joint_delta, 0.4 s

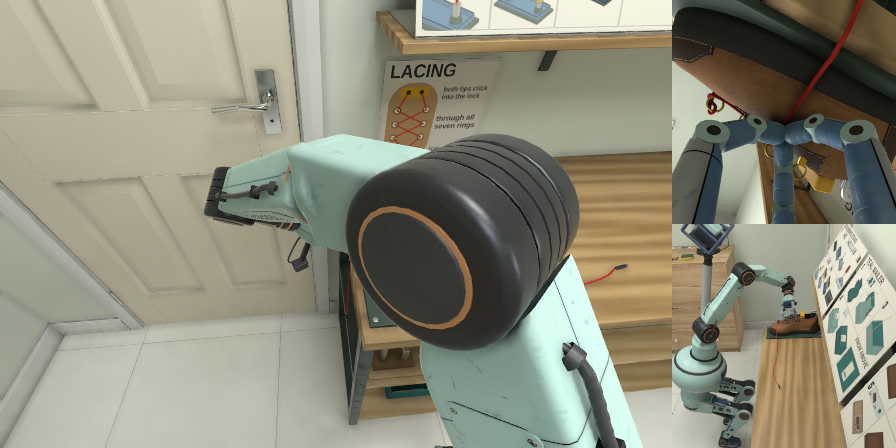R joints -38 26 86 -55 102 55, 453 104 899, 5 -89 -46, 99 0 11, 0, tips 0 -7 134, 7 5 134, -7 4 134. Torso joints 60. Base. Head -5 46. Camera 91 204 1305, 70 -6 -72, -8 -100 0

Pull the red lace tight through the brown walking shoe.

R492502482501516491500t500507496i493495495m508496494 B500500500 E499500
